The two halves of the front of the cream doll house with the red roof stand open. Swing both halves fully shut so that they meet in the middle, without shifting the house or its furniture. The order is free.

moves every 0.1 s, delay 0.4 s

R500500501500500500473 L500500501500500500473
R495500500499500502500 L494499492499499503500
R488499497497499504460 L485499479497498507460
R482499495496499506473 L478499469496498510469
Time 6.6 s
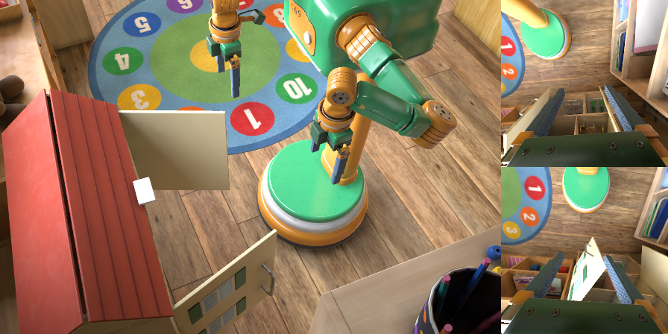C555 R490717463500600501541501409080e480665512 L543718403500600500540500409080e589681401

R478499495495499507468 L474498464495497511461
R476499495495499507500 L472498461495497511500
R476498494495500506500 L471498460494497511500
R476498494495500507500 L472498459493497511500
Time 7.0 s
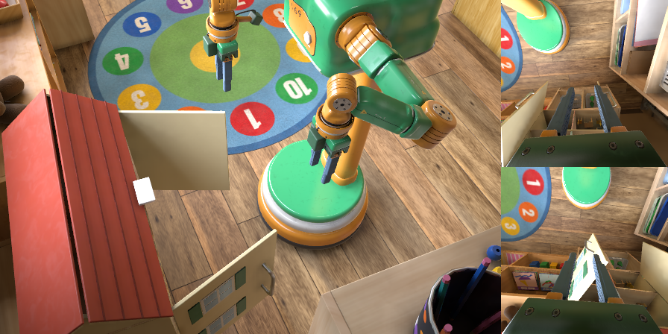C555 R486717462496600498542500409026e480665512 L539717396493600498542501409029e589680401

R476499494495499507500 L473497459493497512500
R477498495496499507500 L474497460493497512500
R477498495496499507500 L474497461493497511500
R479498495495499506500 L476497464493497511500
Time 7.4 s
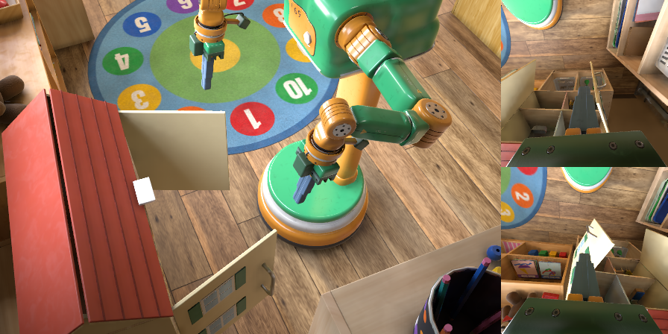C555 R475716458487599491542497409000e479665514 L526717379478597491546502411000e585678400

R481498495495499506500 L478497467494498511500
R484498496495499506500 L482497472495498510500
R487499497496498506500 L486497478495498509500
R492499498497499504500 L491497486496499507500
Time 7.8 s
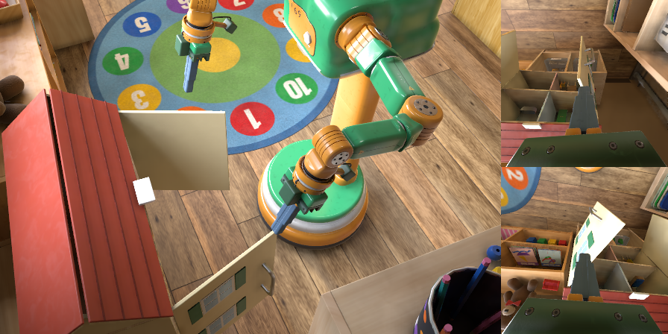C555 R465716455477596484544496410000e479665515 L514716361464591483549503413000e580674398

L496498495
hold
hold
hold
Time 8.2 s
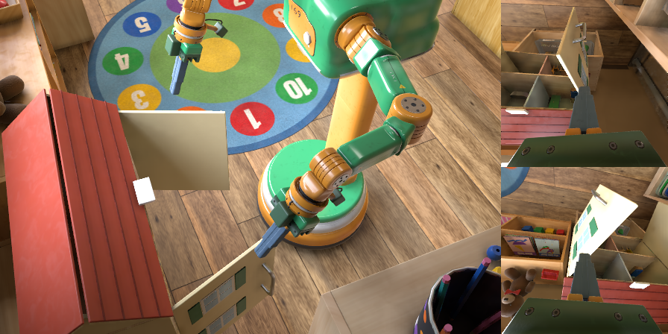C555 R458715453470593478547494412000e478666517 L507715350452585477550505414000e575671397

hold
hold
R501500502 L501499503
hold
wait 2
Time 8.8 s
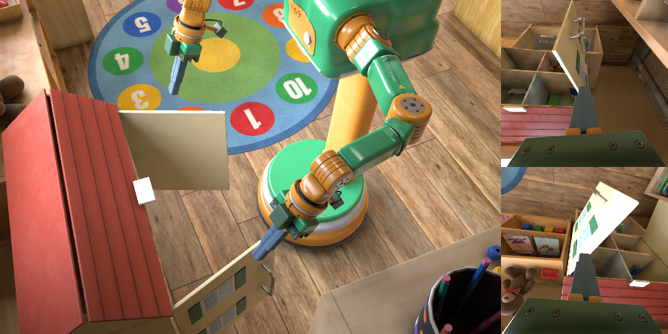C555 R457715453470592477547493412000e478666517 L506715349451583475550504414000e575672397

R501502502 L501502502
R501509502e500510499 L501509502e498508500
R500518501e500519499 L501517502e498518500
R500523501e500522499 L500522501e498522500
R501525501e500523499 L500525501e498521500
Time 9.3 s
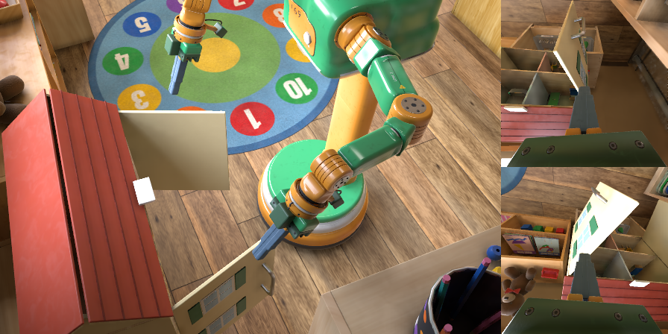C555 R458715453470592477547493412000e477666518 L506715349451583475550504414000e575672397

R501523501e500523499 L500522501e498521500
R501519501e500521499 L501518502e498521500
R501513502e501517499 L501513502e498518500
Le498509500
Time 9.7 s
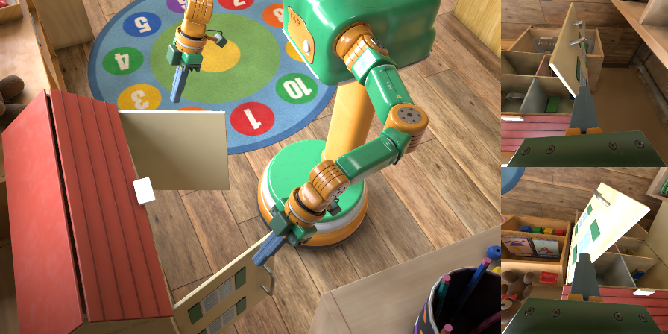C555 R458724453470593477547493412000e477673518 L506724349451583475551504414000e575678397

R500500501
hold
hold
hold
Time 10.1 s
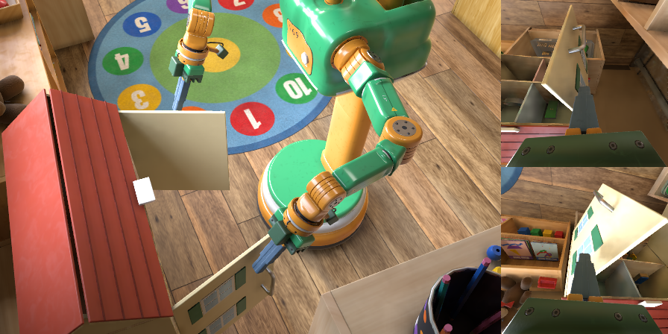C555 R458731453470592477547493412000e477682518 L506731349451583475551504414000e575687397

R502501492498499503500 L495501510500501502500
R503502482496498505500 L488501518501502504500
R502501476495497505500 L481501523501503504500
R500500473494497505500 L476500527502503503500e494493500
R496500471493498505500 L472499527501503503500
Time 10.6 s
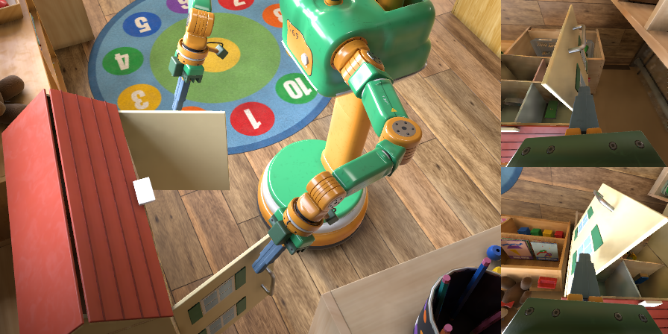C555 R458731453470592477547493412000e478682518 L506731349451583475550504414000e575688397

R493499470493498506500 L468499526501503504500
R490499470493498507500 L465500523500503505500e479487500
R487499470492498507500 L463499519499502505500
R484499473491498507500 L463498514499501505500
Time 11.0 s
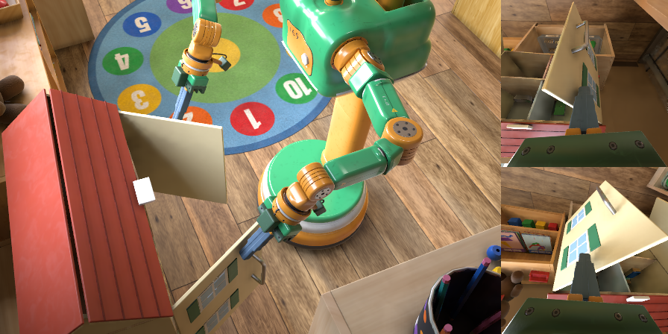C555 R458732443464588470550491414000e479683512 L498732358446581478547508412000e575687397

R482499476492498507500 L463499511498501505500
R481499479492498507500 L465499507497500506500e471493505
R482499483493498507500 L469499504497500506500e473492507
R484499487494498506500 L473498501496499506500
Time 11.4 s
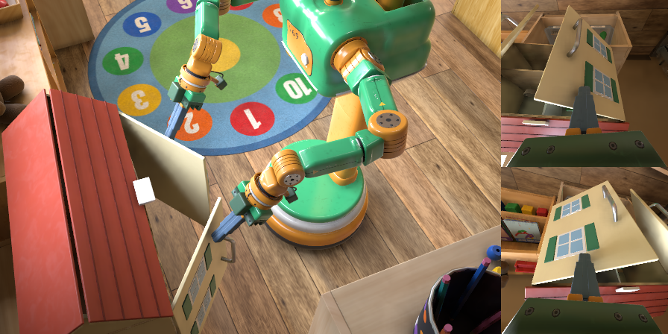C555 R454732429457581461553488416000e483686504 L483732367441578479544510411000e567682397

R486499491494499506500 L476498499495499506500
R488499494495499506500 L480498498496499505500
R490499496496499505500 L484498498497499505500
R493499498497500503500 L488499498497499505500
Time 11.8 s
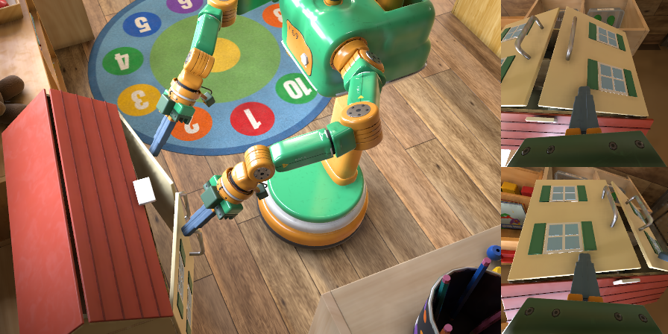C555 R446732419451572451557484420000e487689498 L467732370435573477543510410000e554678400

R496499499498500503500 L492499499
L497499500498500502500
R500500502 L500499501499500501500
R500499502499500500500
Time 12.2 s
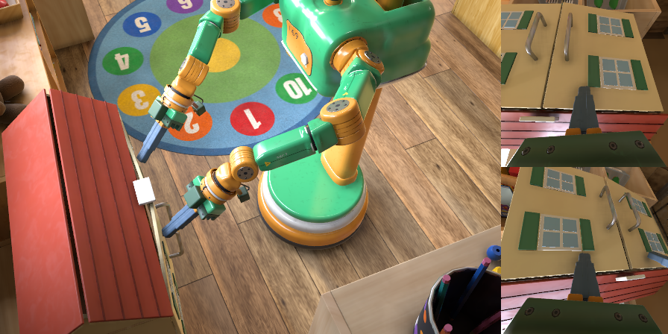C555 R440732415447565445560483422000e488692497 L458732369430566472544508410000e547679402

R501499502
hold
hold
hold
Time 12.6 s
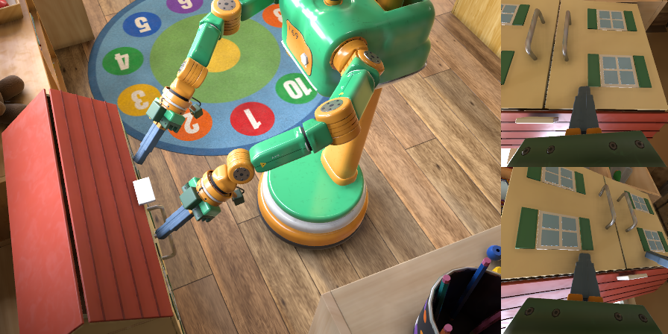C555 R438732414445563444560484422000e489693496 L456732368428563470544508410000e545679402

hold
R502500503
hold
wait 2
R511497509502500498500 L512498506501500497500
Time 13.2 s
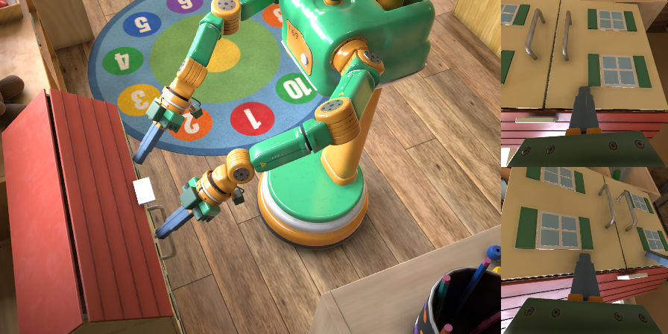C555 R438732414445562444560483422000e489693496 L456732368429563471544508410000e545679402

R522494517505500495540 L524495512502500494540
R530489523507500493540 L533489516503500492540
R535486526508500492540 L537486517504500490540
R533485524507500493540 L535485516504500490540
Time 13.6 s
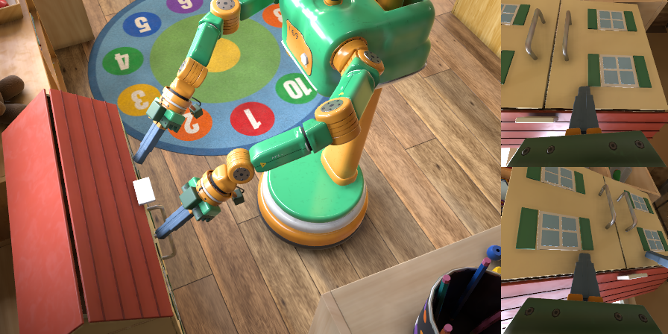C555 R438732414445562444560483422000e488693497 L456732368429563471544508410000e545679402

R526487520506499494534 L529487514504500492534
R515492513504499496500 L517492509502500495500
hold
R501500501
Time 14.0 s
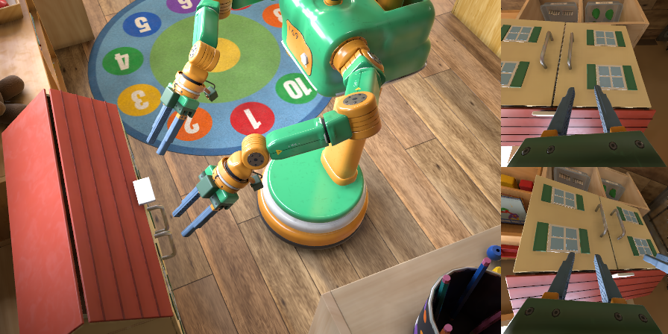C555 R450727423451572450559485421046e483686504 L469728373436572473545506411046e556673401

hold
hold
hold
L501499501
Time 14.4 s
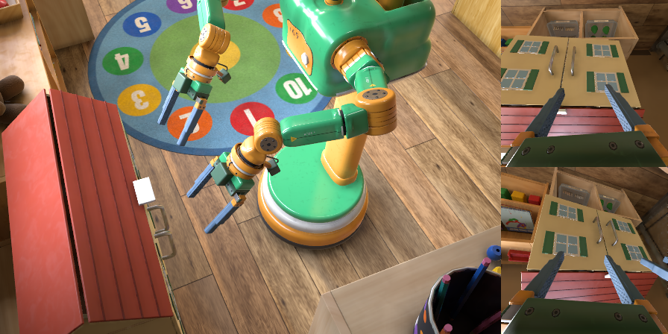C555 R457724428456577454559486420080e482682507 L476724377442578475546506411080e561671401

L501499501
L501499501
hold
hold
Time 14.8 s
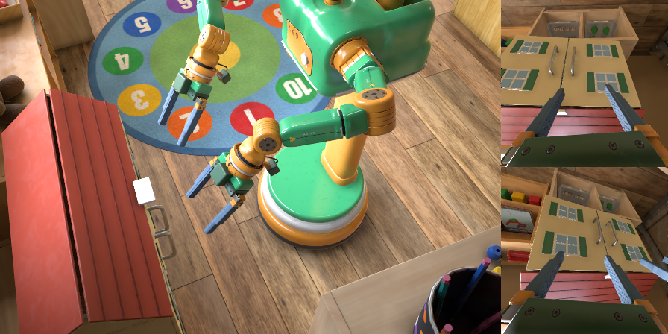C555 R457724428456577454559486420080e483682507 L476724377442578475546506411080e561671401

hold
hold
hold
hold
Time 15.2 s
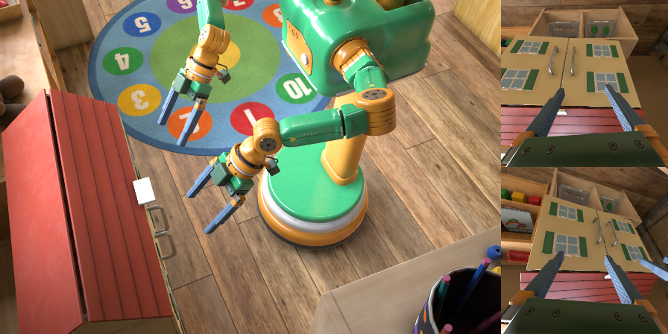C555 R457724428456577454559486420080e483682507 L476724377442578476546506411080e561671401

hold
hold
hold
hold
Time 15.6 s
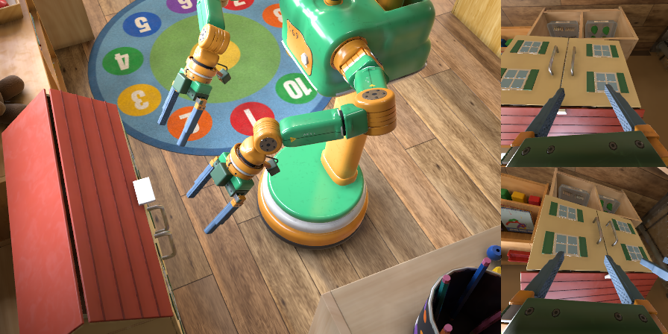C555 R457724428456577454559486420080e483682507 L476724377442578475546506411080e561671401

done
